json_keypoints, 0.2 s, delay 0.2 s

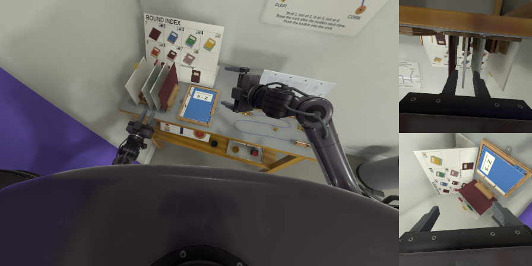R 502 -65 280, 67 55 -50, -60 0 -80, 110. L 491 279 82, 98 -20 0, 20 98 0, 30. Base. Camera 113 5 707, 42 3 -91, 8 -100 0
{"right": {"points": [422.2, -131.3, 340.3, 541.1, -64.9, 332.3, 462.9, -64.5, 228.5]}, "left": {"points": [373.3, 302.4, 81.6, 495.9, 303.4, 81.9, 486.0, 254.0, 82.0]}, "base": [0.0, 0.0, 0.000]}

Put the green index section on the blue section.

{"right": {"points": [422.6, -131.2, 340.1, 541.5, -64.8, 332.1, 463.3, -64.4, 228.3]}, "left": {"points": [420.8, 290.7, 83.6, 543.4, 291.7, 83.8, 533.5, 242.4, 83.9]}, "base": [0.1, 0.1, 0.000]}
